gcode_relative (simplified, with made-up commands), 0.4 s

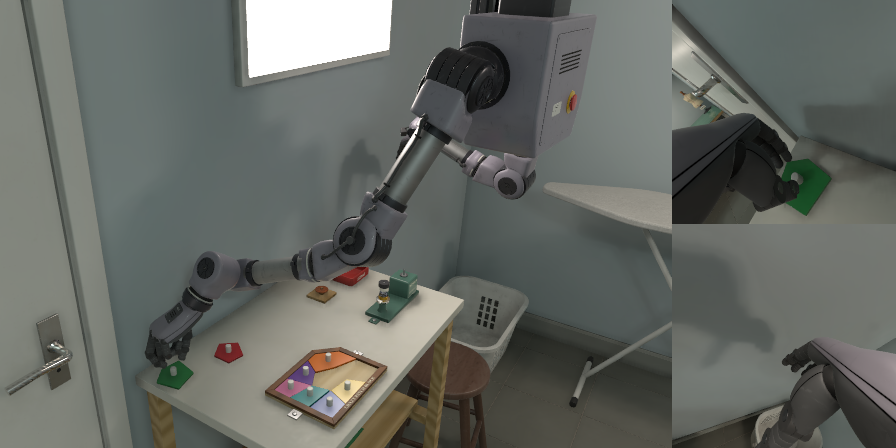R 480 -387 1079, 6 1 -100, 78 -62 4, 96, tips 15 -12 123, 26 105 124, 5 106 125, -16 106 122, -40 102 103. L 459 599 899, 0 0 -100, -43 -90 0, 25, tips 15 -27 124, 22 -67 125, 5 -67 125, -11 -40 66, -27 -37 59. Base. Camera -421 1202 1671, 55 -73 -41, -80 -61 2

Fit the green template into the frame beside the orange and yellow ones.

T2 G91 G1 X-0.2 Y-0.8 Z-20.4 A0.1 B0.7 C0.0 S19.9
T2 M100 (thumb) 0.4 -5.2 -0.5
T2 M100 (index) 0.2 2.1 0.0
T2 M100 (middle) 0.0 1.3 0.0
T2 M100 (little) 0.1 0.0 -1.0
